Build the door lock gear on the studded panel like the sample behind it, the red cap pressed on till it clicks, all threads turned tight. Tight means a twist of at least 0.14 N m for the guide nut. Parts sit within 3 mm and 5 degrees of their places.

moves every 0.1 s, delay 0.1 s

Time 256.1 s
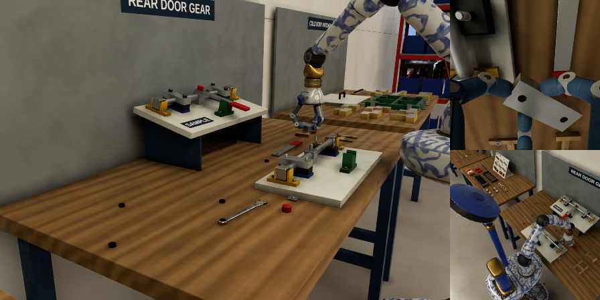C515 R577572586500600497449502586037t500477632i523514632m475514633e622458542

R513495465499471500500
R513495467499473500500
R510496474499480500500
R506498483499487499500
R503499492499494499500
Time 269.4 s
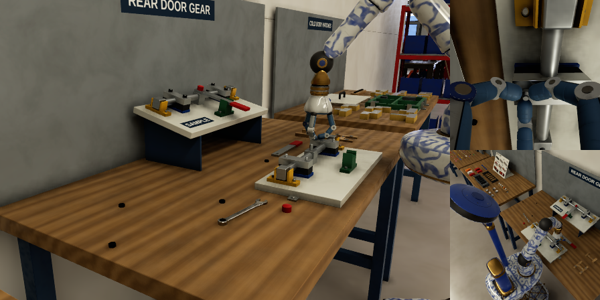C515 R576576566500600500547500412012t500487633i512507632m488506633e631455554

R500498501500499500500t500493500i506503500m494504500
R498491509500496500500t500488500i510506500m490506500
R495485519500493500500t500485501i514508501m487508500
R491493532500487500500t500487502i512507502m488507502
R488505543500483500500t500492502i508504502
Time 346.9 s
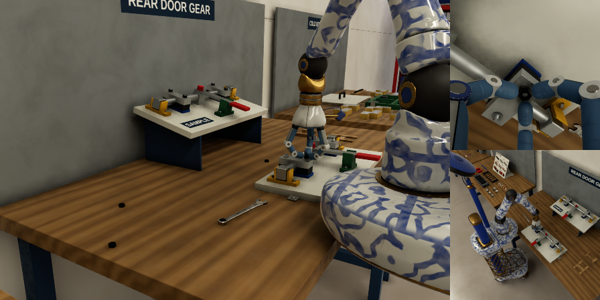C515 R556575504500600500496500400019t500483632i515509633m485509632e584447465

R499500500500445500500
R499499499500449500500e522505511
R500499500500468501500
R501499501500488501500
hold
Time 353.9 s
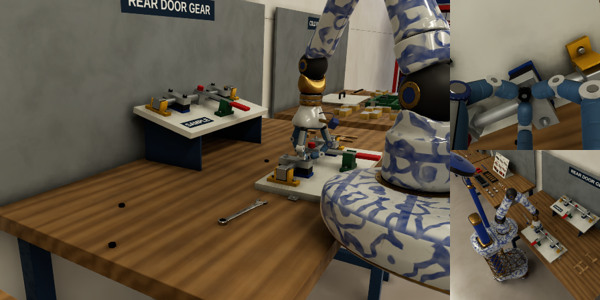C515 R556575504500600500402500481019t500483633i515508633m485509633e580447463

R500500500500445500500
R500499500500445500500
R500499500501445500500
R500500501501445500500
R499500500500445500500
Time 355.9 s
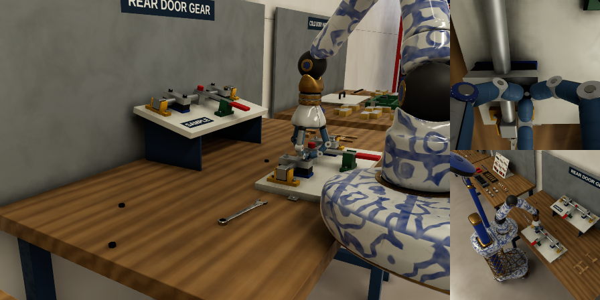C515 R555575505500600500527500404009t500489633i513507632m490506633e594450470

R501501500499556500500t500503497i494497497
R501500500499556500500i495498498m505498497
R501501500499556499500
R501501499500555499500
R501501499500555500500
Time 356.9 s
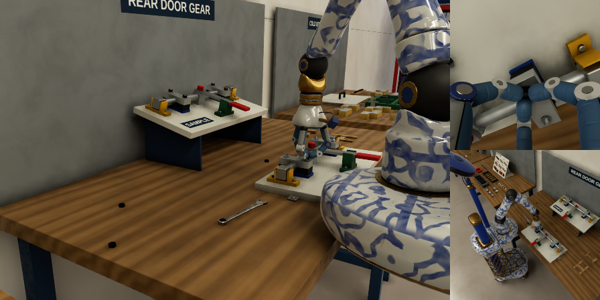C515 R556575504500600500403500523008t500489632i511507632m490505633e579447463

R499501497499556500500
R499501498499555500500
R499501498500555500500t500504497i497496498m508498496
R498501498500555500500
R498501498500555500500t500505497i496495497m509497495
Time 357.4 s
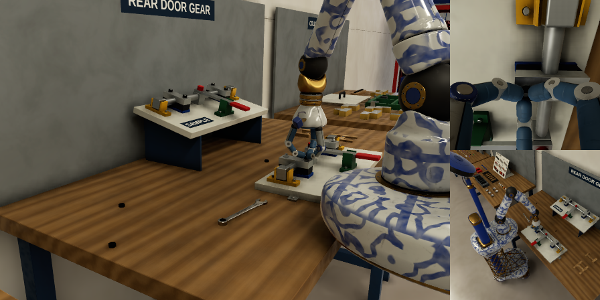C515 R556575504500600500470500596008t500489632i511507632m489505633e573446459

R498501498500556500500i495495496m510496494
R498501499500556500500t500506496i494495495m511496493
R498501499499555500500i493494495m512495493e489502497
R498501499500555500500t500507495i492494494m512495492
R498501499500555500500
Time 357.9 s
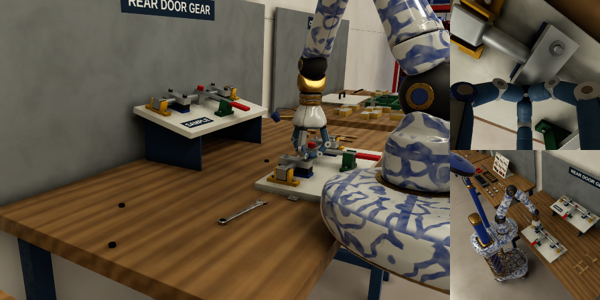C515 R555575504500600500574500567008t500490632i511507632m489506633e567447457

R498501500500555500500
R498502500500556500500
R498501500500556500500
R498501500500555500500
R499501500500555500500
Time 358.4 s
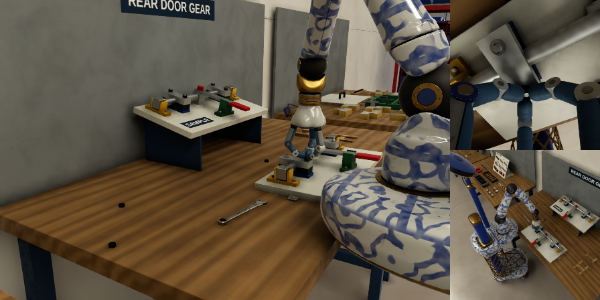C515 R555575504500600500598500480008t500490632i511507632m490506633e559449453

R499501500500555500500
R499501500500552500500
R499501500500533500500
hold
hold
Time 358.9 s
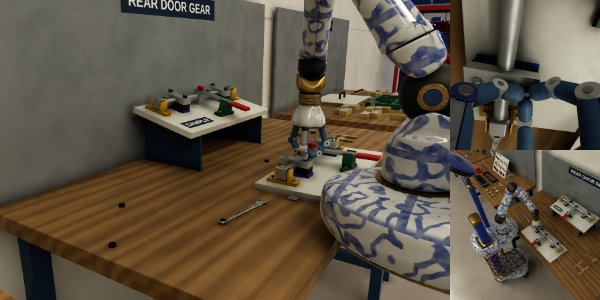C515 R555575504500600500561500421008t500490632i512507632m490506633e552451451

hold
R500502499t500503498i495496497m506497496
R500502499500497500500t500499500i499500500m501500500
R500502499500493500500i501501500m499501500
R500502500499486499500t500498500i502501500m498501500
R500501500499469499500t500497500i503502500m497502500
R499501499500453500500t500497500i503502500m497502500
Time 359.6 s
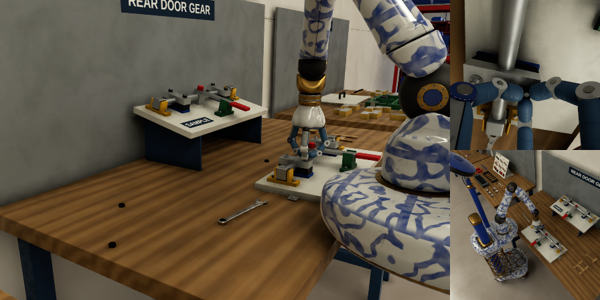C515 R555575504501600499578499438012t500488632i513508632m488507633e554451452

R500500499500446500500t500495500i504502500m496502500
R500500499500445500500
R500500500500445500500i500500501
R500499500500445500500t500499501
R500500499500445500500i499499500
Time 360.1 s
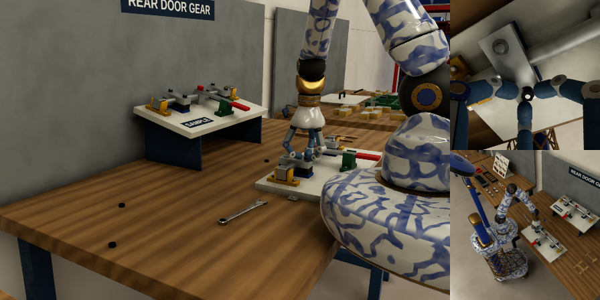C515 R555575504500600500597500524020t500483632i516510633m485509633e562448455

R500500499499445500500
R501500500499445500500
R501500500500445500500
R501500500500444500500
R500499500500445500500
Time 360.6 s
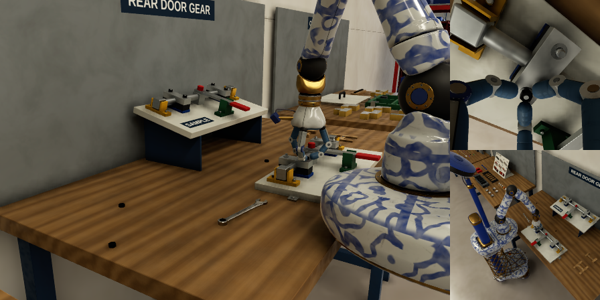C515 R555575504500600500529500596020t500482633i516509633m484509633e569447458

R500499500500445500500
R501500500500445500500
R501500500500445500500
R500500500500445500500
R500500500500445500500
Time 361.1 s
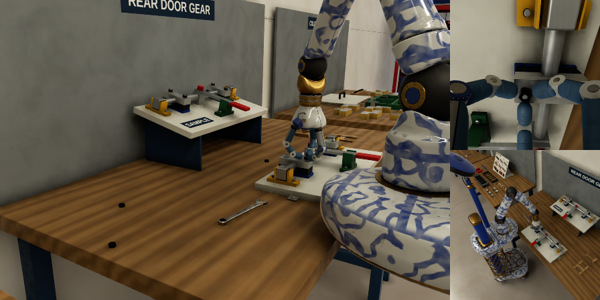C515 R555575504500600500433500574020t500482633i516509633m484509633e576447461

R501500500500445500500
R501500500500445500500
R500500500500445500500
R500500501500445500500
R500500501500445500500
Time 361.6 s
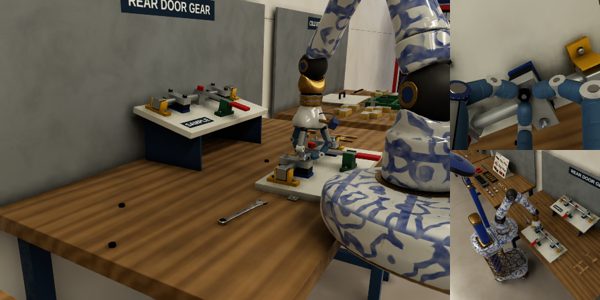C515 R556575504500600499404500471020t500482633i516509633m484509633e582447464

R500500501500445500500
R500500500501445500500
R500500500501445500500
R500499500500445500500
R499499500500445500500
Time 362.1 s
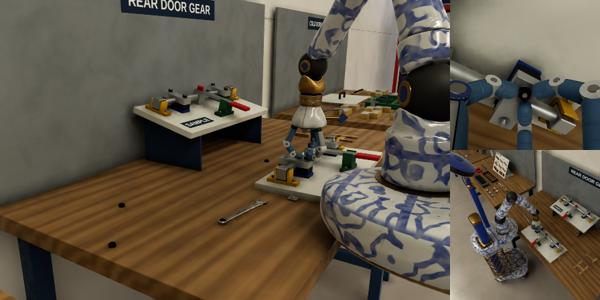C515 R556575504500600500466500406020t500483633i516509633m484509633e589448468

R499500500500445500500
R500500500500445500500e519507510
R500500500500449501500
R500500500500468501500
hold
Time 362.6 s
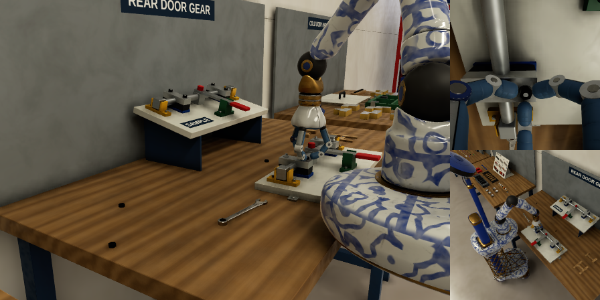C515 R556575504500600499558499419020t500483633i516509633m484509633e598451472

R500500500500498500500
hold
hold
R500500500500502500500t500503500i497499500m503499500
R500500500500504500500t500505500i496497500m505498500
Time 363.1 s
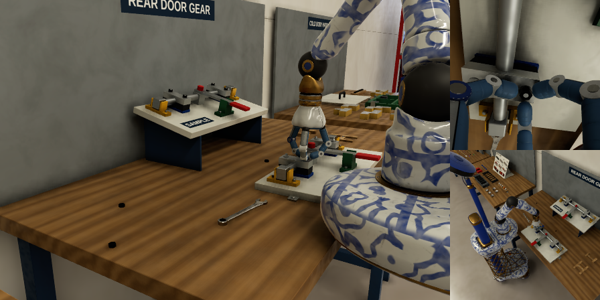C515 R556575504500600499561499421019t500483633i515509633m485508633e598451472

R500500500500506500500t500505500i496497500m505497500
R500500500500511500500t500505500i496497500m505497500
R500500500500528500500t500505500i498499500m505497500
R500500500500545500500t500501498i497499498m503498498
R500500500500554500500t500503496i493497495m506496494
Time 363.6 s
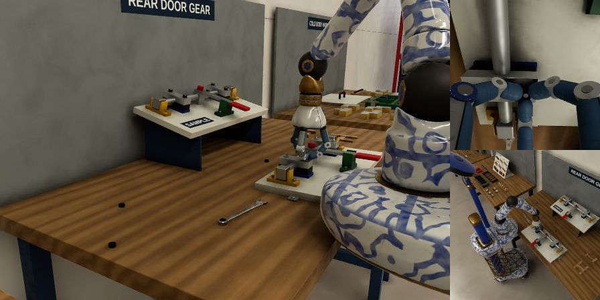C515 R556575504500600500534500406009t500489634i512506633m490506634e594450470

R501501500499555500500t500506494i490495492m509494491
R501500500499555500500
R500500500500555499500
R500500499500556499500
R500500499500556500500
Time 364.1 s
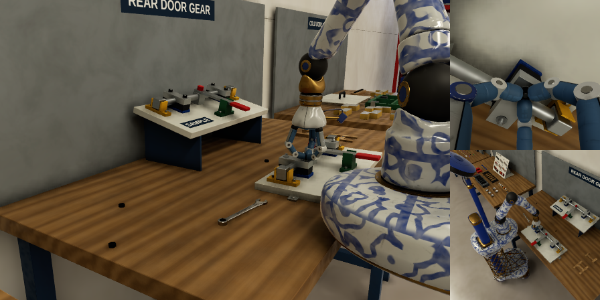C515 R556575504500600500429500430008t500488632i511506632m490505632e586448466

R500500499499555500500
R500500499499555500500
R500500498500555500500
R500500498500555500500
R500500498499555500500
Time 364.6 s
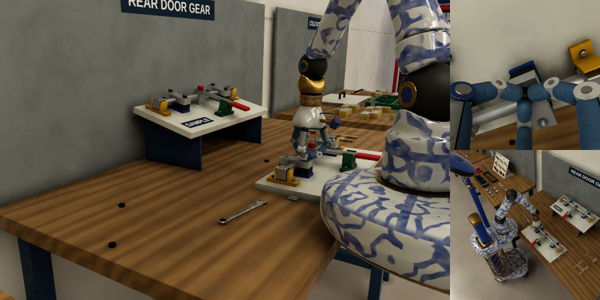C515 R556575504500600500403500525008t500488632i510506632m489505632e579447463

R499500498499555500500
R499500498500555500500
R499500498500555500500
R499500498500555500500i493494494m511496492
R499500498499555500500
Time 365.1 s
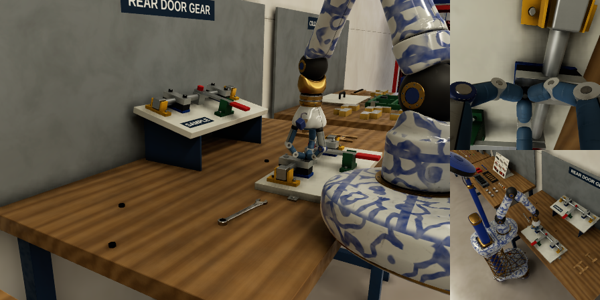C515 R556575504500600500462500592008t500489632i510506632m489505632e573447460

R498500499499555500500
R498500499500555500500
R498500499500555499500
R498500499500556500500
R498500499500555500500
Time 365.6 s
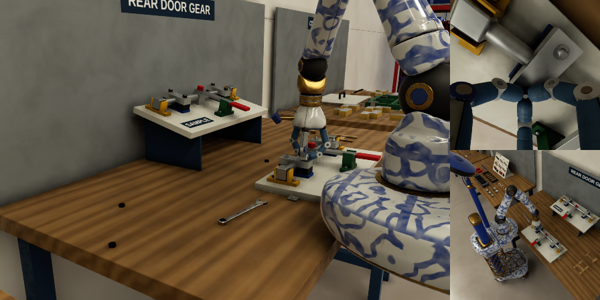C515 R555576504500600499560500580008t500489632i510507632m489506633e566448457

R498500500500555500500
R499500500500555500500e488503495
R499500500500555500500
R499500500500555500500t500505498i492492494m511495492
R499500500500555500500
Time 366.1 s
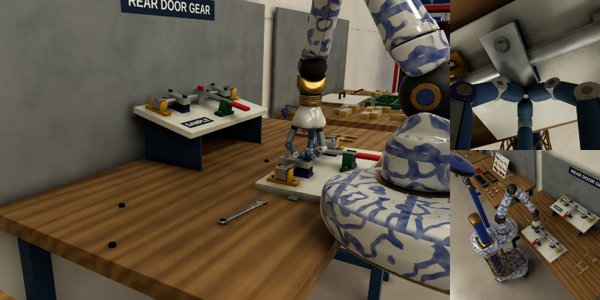C515 R555575504500600500598500480008t500489632i511507632m490506632e559449454

R499501500500555500500
R499501500500552499500
R499501500500533499500
hold
hold
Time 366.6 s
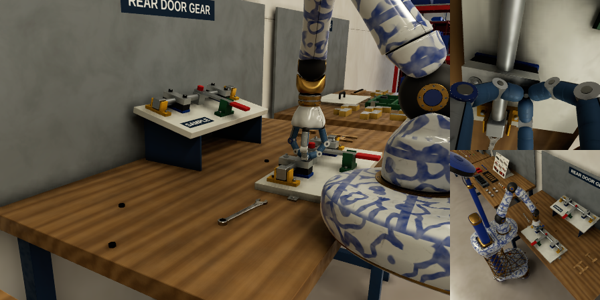C515 R555575504500600500561500421008t500489632i511507633m490506632e552452451

hold
R499501500500498500500t500502498i495496496m505497496
R500501500500497500500t500499500i499500500m501500500
R500501500499493500500i501500500m499501500
R499501500499486500500t500498500i502501500m498501500
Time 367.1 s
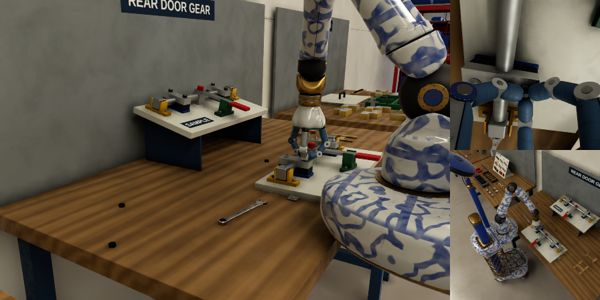C515 R555575504500600500564500423008t500489632i511507633m490506632e553451451

R499501500500468500500t500497500i503501500m497502500
R500500500500451500500t500497500i503501500m497502500
R500500499500443500500t500496500i504502500m497502500
R500500499500442500500
R500500500500442500500i501500500
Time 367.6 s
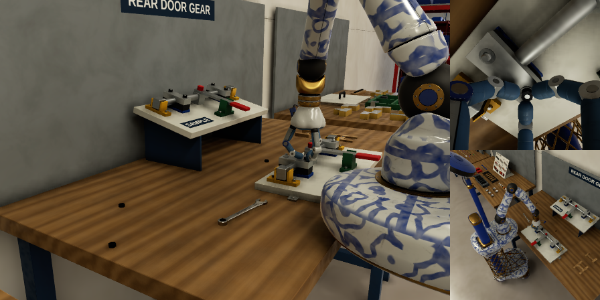C515 R555576504500600500600500498019t500484632i516509633m486509632e560449454

R500500500500442500500m499500500
R500500500500442500500i499499500
R500499499500442500500
R501499499500442500500
R501500500500442500500
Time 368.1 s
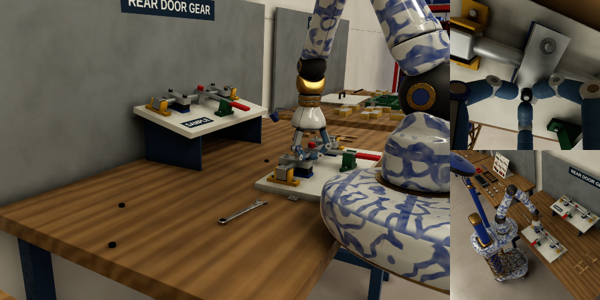C515 R555576504500600500549500587019t500483632i515509633m485509632e567447457

R500500500500442500500
R500500500500442500500
R501500500500442499500
R501500500500446499500
R500500500499466500500
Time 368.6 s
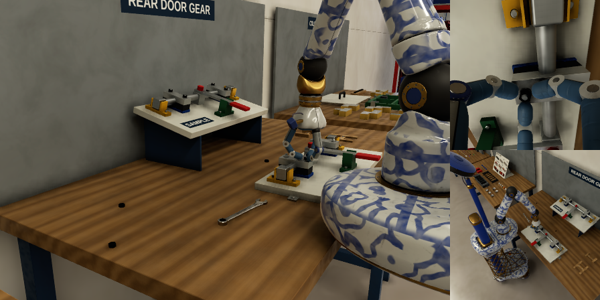C515 R555576504500600500447500585019t500483632i515509633m485509632e574447461

R500500500499488500500
hold
hold
hold
hold
R501499500500495500500t500503500i497498500m503498500
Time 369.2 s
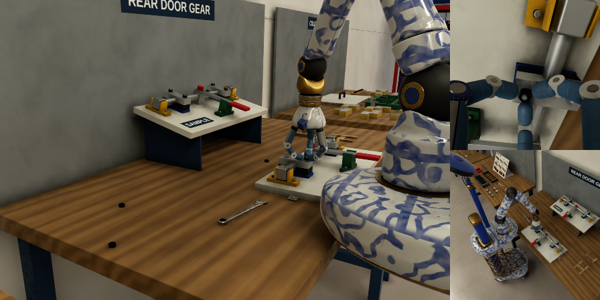C515 R555576504500600499438501578019t500483632i515509633m485509632e575447461

R501499501500491500500t500504500i496498500m504497500
R501499501500494500500t500504500i495498500
R501500500t500504500i495498500m504498500
Rt500504500i496497500m504498500
R500501500500501500500t500504501i500500499m500501500
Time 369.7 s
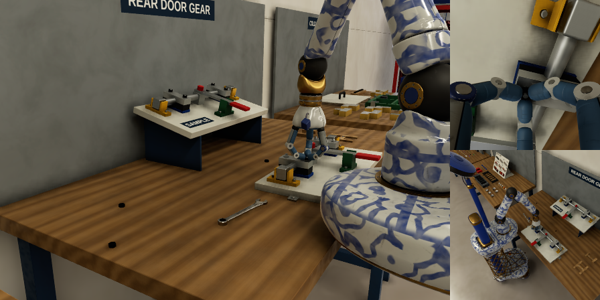C515 R556575504500600499432501573009t500489632i511507634m489506633e575447461

R500502500500504500500t500502498i495497496m505497496
R500502500500508500500
R499502500500517500500
R500502500500525500500
R500502500500528500500
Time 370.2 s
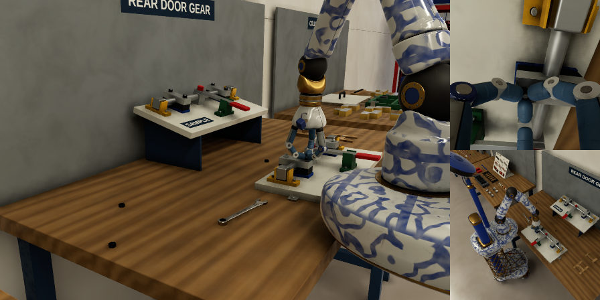C515 R556576504500600500451500587008t500489632i511506632m490506632e574447461

R500502499500529500500
R499502499500529500500
R499502499500529500500
R499502500500529500500
R499502500500529500500
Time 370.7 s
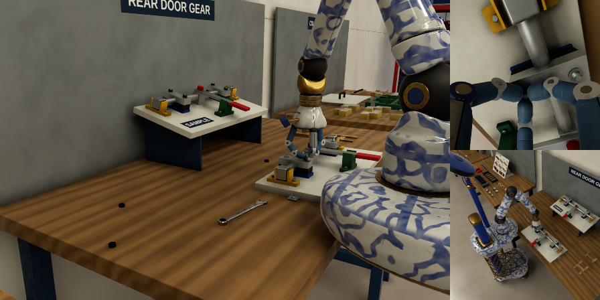C515 R556576504500600500502500600008t500489631i511505632m489506632e570447459

R499502500500524500500
R499502500500518500500
R499502500500516500500t500503499i493499497m506496497
R499502500500515500500t500504498i492499496m506495496
R499502500500515500500
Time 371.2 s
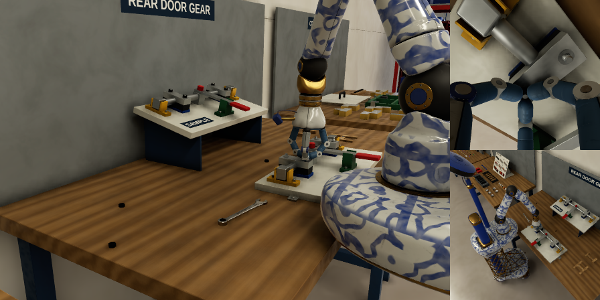C515 R555576504500600500536500593009t500488632i511505632m489507632e568447458

R499502500500515500500t500505497i491498495m508494495
R499502500500516500500i490497494m508493494
R499502500500516500500
R499502500500515500500t500506496i489497493m510492493
R499502500500515500500t500507495i488496492m510492492
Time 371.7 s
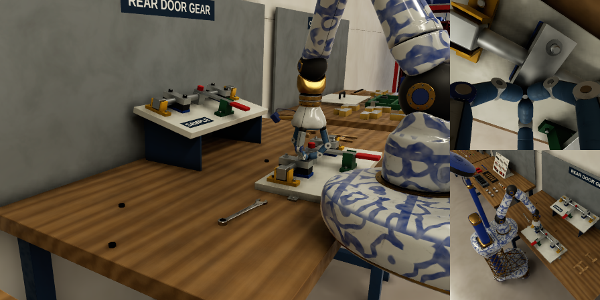C515 R555576504500600500560500580009t500488632i511505632m489507632e566448457

R499502500500516500500i487496492m511491492e499501501
R499502500500516500500t500508495i486496491m512490491
R499502500500515500500
R499502500500514500500t500509494i484496490m513489490
R499502500500509500500i483495489m513488489
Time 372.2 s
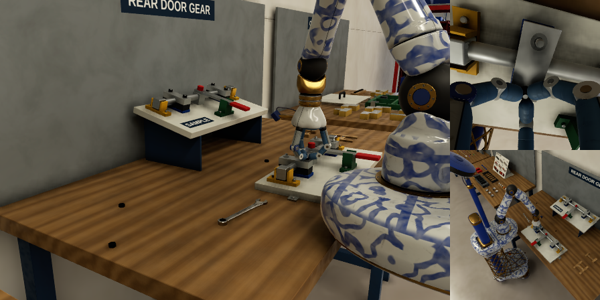C515 R555575504500600500579500562009t500488632i511505633m490508633e565448457

Rt500510493i483495488m514487488
R499502500499502500500i482495487m514487487
Rt500511492i481495486m515486486
R499502499500501500500
Rt500512491i480494485m516485484
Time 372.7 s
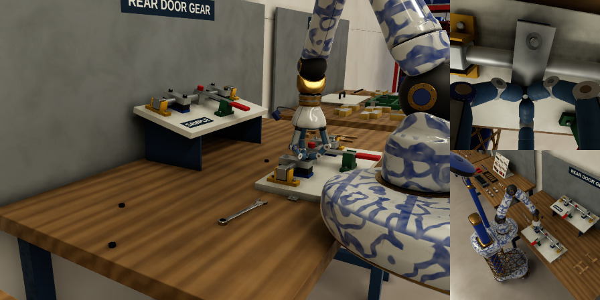C515 R555575504500600500581500559009t500488632i511505633m490508633e565448457

hold
Rt500513490i479494483m517484483
hold
R499502500500502500500t500514490i477493482m518483482
R499502500500508500500
R499502500500513500500t500515489i476493481m519482480
R499502499499510500500
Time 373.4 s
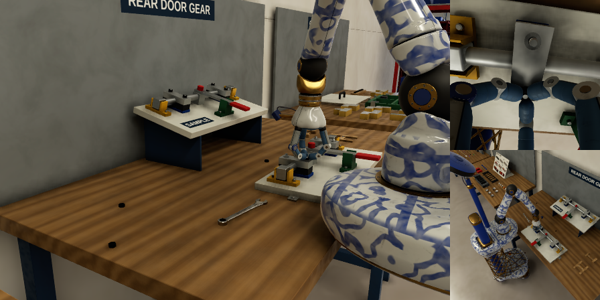C515 R555575504500600500586500551009t500488632i511505633m489508633e564448456

Rt500516488i475492479m520482478
hold
Rt500516487i474492478m521481477
Rt500513491i479493484m517485484
R499501499500499500500t500505497i492498495m506494495
R499501499500497500500t500499500i501500500m500500501
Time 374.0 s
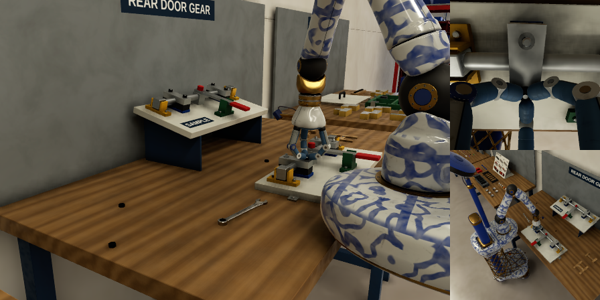C515 R555575504500600499587500549009t500489632i511506633m489508633e564448456

R500500499500497500500t500498500i501501500m499501500
R498498498500497500500t500497500i502501500m498501500
R492489494500494500500t500497500i502501500m497501500
R483482487500490500500t500494500i505503500m495502500
R471488476500483500500i505503500m495502500
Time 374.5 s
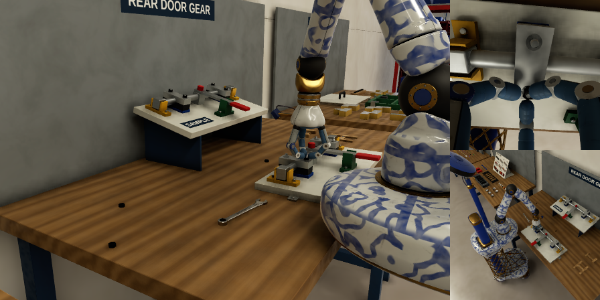C515 R553572502500600500582500557015t500485632i513507633m487509633e566446452

R462498468500477500500t500496501m496501500
R457504465500475500500m498500500
R457505465500474500500
R457506464499474501500
R457506464499474501500
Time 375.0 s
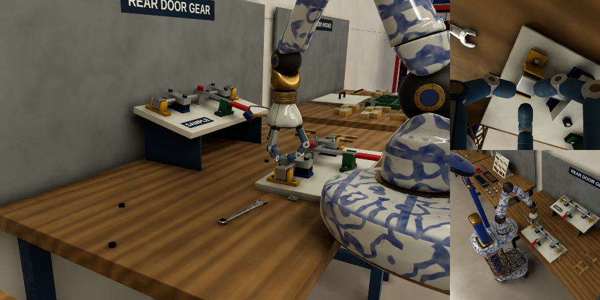C515 R532572485501600500550499587024t500480633i518510633m483511633e560445444

R457506465500475501500
R457506465500475501500
R457506465499474500500
R457506465499474500500
R457506464500475501500
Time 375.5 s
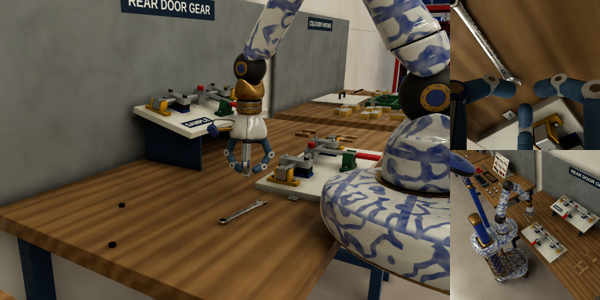C515 R509575467501600500504500600024t500480633i518510633m483510633e550450440

R458506464500474501500
R457505464499474501500
R457506465499474501500
R458506465500474501500
R458506465500475501500
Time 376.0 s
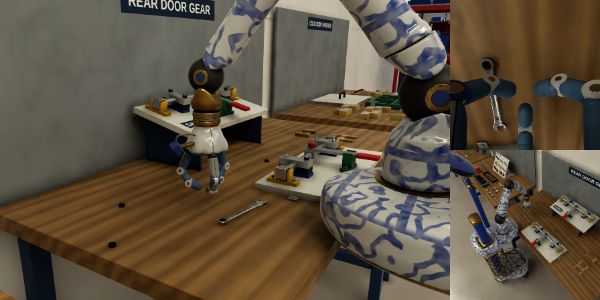C515 R485579448501600500457500590024t500480633i518510633m483510633e537458435

R457506465500475501500
R457506465500474501500
R458505465500474501500
R458505465500475501500
R458506466500475501500
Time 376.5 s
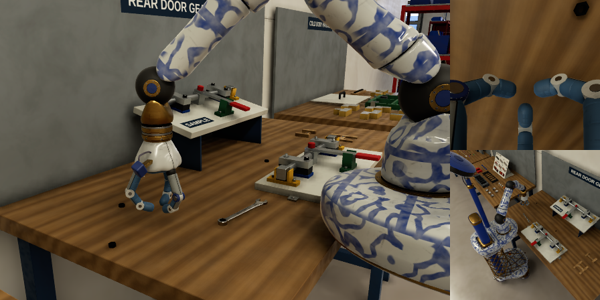C515 R460582427500600501417500556024t500480633i518510633m483510633e524471429

R461506467500476501500
R470505475499482501500
R481503484499488501500
R491501493500494501500
hold
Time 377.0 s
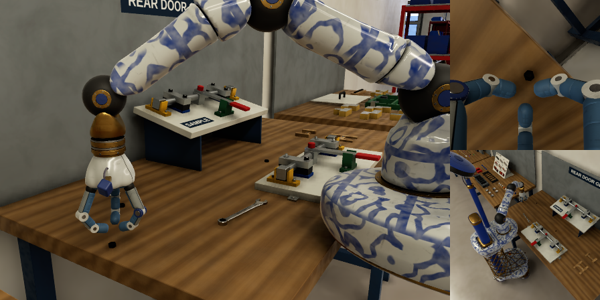C515 R446584416500600500405500530024t500480633i518510633m483510633e517483425

hold
hold
hold
R500505499500508500500
R500512499499515500500
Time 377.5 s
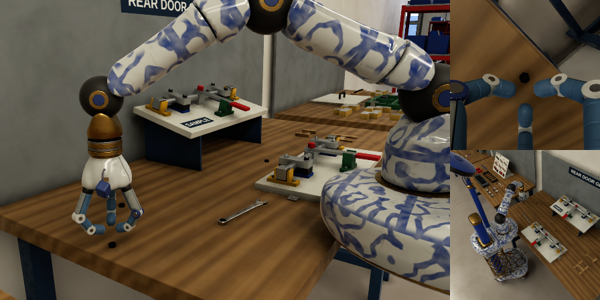C515 R446584416500600500405500531024t500480633i518510633m483510633e517484425

R500515499499516500500
R501516500500514499500
R501514499500509500500
R501512499
R501507500
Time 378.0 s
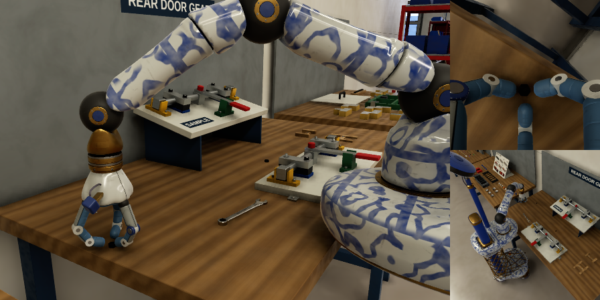C515 R446592415500600500415500552024t500480633i518510633m483510633e515488423

hold
hold
Rt500505500i495498500m504497500
hold
Rt500505500i495498500m504497500
Rt500504500i496498500m504498500
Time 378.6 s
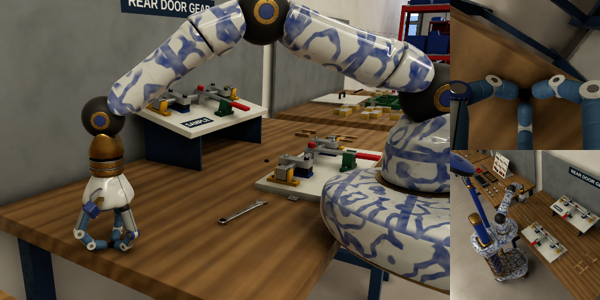C515 R446593415500600500415500552016t500485632i514508632m486508632e515488423

Ri496498500m504498500
Rt500503500i496497500m504498500
Rt500500499i499499499m501499499
Rt500502498i496498497m503498497
Rt500504497i494496495m506497495
hold
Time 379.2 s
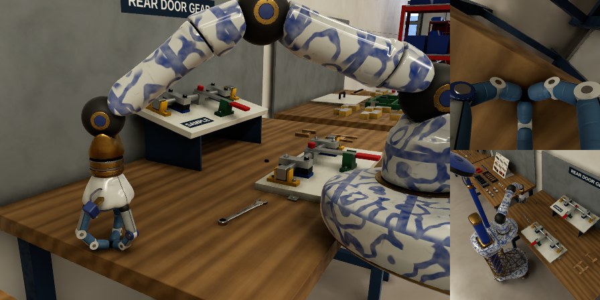C515 R446593415500600500415500552009t500488632i511506632m489506631e515488423

hold
Rm505497497
hold
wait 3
R502495502500499500500
R505489506500496500500
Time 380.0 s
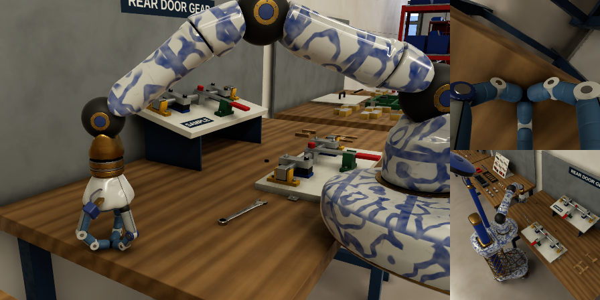C515 R446593415500600500414500552009t500488631i510506631m489506631e515487424

R516488517500489500500
R527490529500482500500
R534491536500478499500
R536492538500476499500
R537493539500475500500
